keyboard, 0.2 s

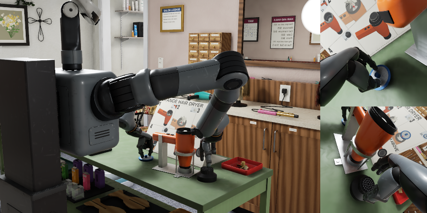R 191 475 1374, 2 100 1, -7 -1 100, 65, tips 17 7 124, 27 89 125, 6 88 125, -13 40 65. L -69 525 1623, 4 100 4, -67 6 -74, 13, tips 17 -26 124, 25 -66 125, 6 -44 75, -13 -40 67. Base. Camera 1373, 0 18 98, 100 0 0

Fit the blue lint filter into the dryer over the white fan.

R> z7 L> x1 thumb 0 -2 0 index -1 3 0
